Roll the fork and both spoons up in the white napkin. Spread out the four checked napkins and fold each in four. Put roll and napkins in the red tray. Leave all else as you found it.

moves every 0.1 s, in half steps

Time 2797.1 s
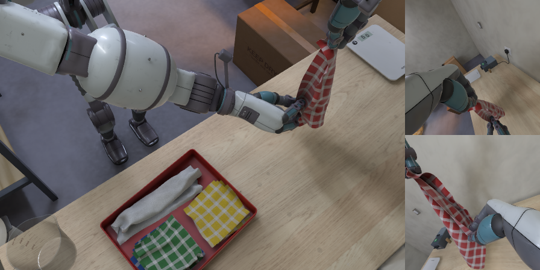C561 R553677369577541549554500416000t521552654i530564655m503560654e406593354 L560623369500600500419500442000t519448652i528437654m506435654e533580467

hold
hold
hold
hold
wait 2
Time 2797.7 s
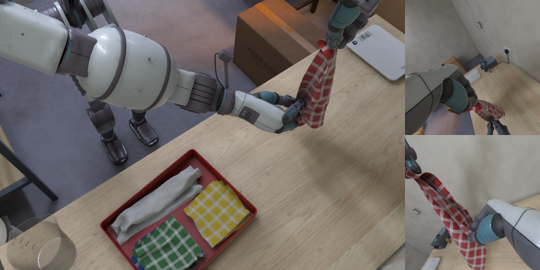C561 R553677369577541549554500416000t521552654i530564655m503560654e406593354 L560623369500600500419500442000t519448652i528437654m506435654e533580467

hold
hold
hold
hold
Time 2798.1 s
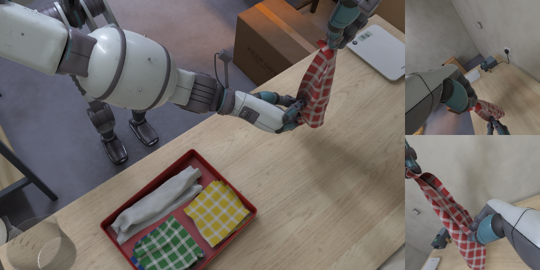C561 R553677369577541549554500416000t521552654i530564655m503560654e406593354 L560623369500600500419500442000t519448652i528437654m506435654e533580467

hold
hold
hold
hold
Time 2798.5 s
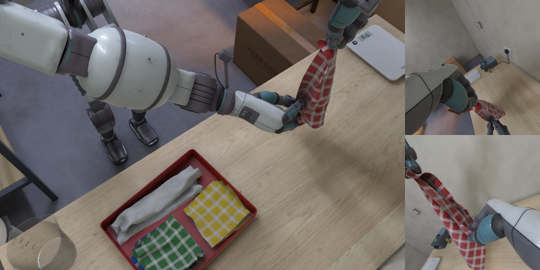C561 R553677369577541549554500416000t521552654i530564655m503560654e406593354 L560623369500600500419500442000t519448652i528437654m506435654e533580467

hold
hold
hold
hold
hold
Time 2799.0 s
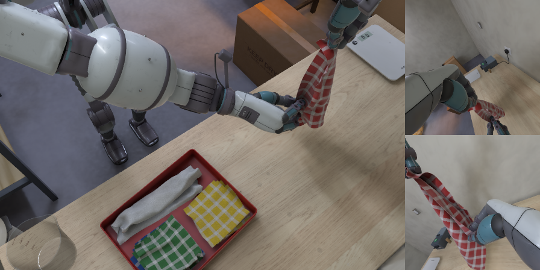C561 R553677369577541549554500416000t521552654i530564655m503560654e406593354 L560623369500600500419500442000t519448652i528437654m506435654e533580467

hold
hold
hold
hold
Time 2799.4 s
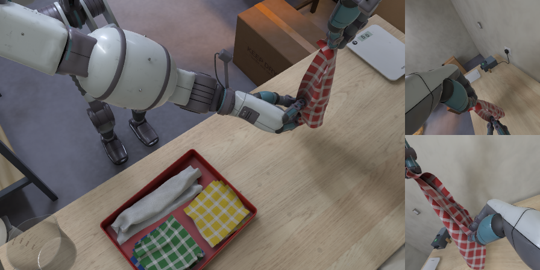C561 R553677369577541549554500416000t521552654i530564655m503560654e406593354 L560623369500600500419500442000t519448652i528437654m506435654e533580467

hold
hold
hold
hold
